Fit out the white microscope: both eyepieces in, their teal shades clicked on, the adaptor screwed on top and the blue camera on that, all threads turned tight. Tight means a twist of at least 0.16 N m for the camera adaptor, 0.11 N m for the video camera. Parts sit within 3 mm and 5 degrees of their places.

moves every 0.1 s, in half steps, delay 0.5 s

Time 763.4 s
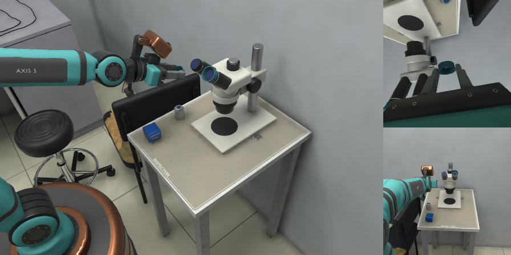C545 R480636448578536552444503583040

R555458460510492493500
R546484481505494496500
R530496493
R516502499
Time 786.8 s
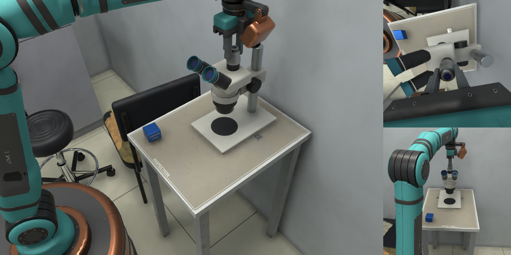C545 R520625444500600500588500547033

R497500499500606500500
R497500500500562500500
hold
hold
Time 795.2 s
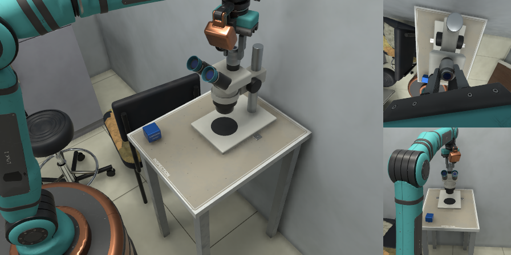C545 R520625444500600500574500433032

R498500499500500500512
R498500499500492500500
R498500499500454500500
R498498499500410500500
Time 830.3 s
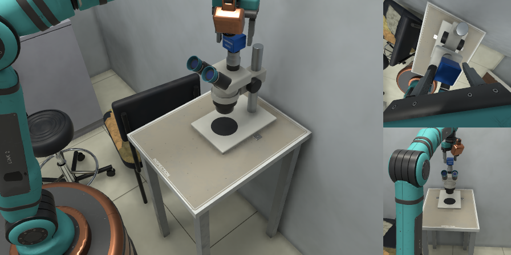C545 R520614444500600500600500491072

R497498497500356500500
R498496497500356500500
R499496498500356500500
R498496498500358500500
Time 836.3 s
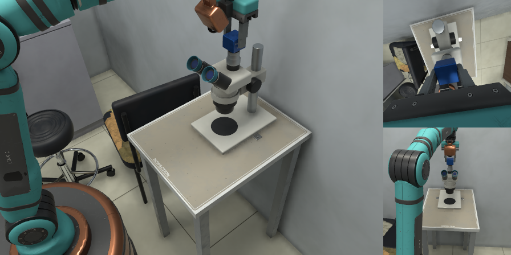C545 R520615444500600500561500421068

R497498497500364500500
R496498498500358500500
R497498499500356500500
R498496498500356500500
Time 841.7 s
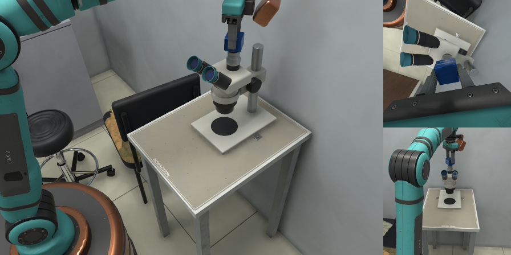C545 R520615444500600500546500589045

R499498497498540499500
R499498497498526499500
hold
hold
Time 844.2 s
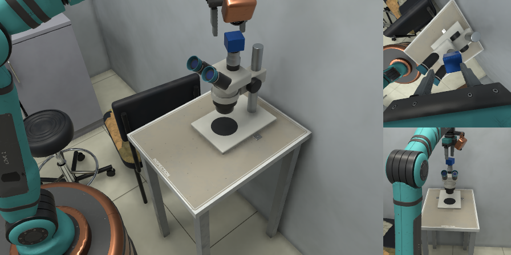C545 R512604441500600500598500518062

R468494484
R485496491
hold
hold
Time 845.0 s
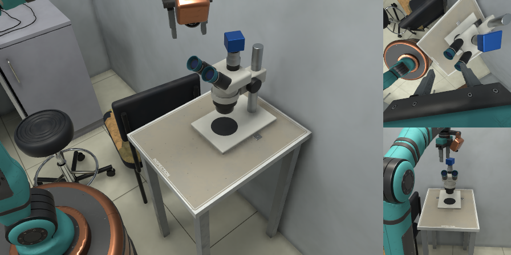C545 R491600431500600500598500518062

hold
hold
hold
hold
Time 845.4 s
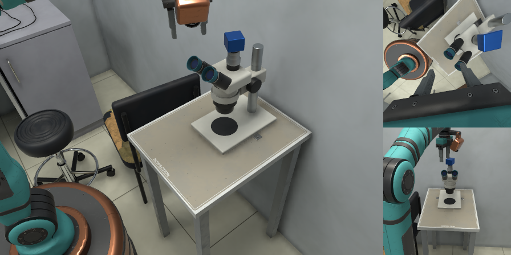C545 R490600430500600500598500518062

hold
hold
hold
hold
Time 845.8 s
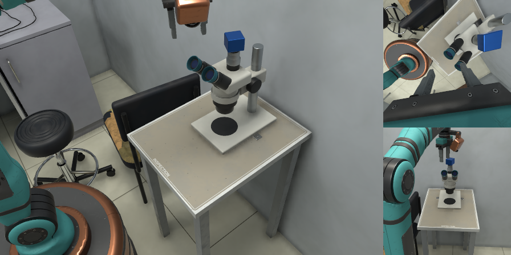C545 R490600430500600500598500518062

done
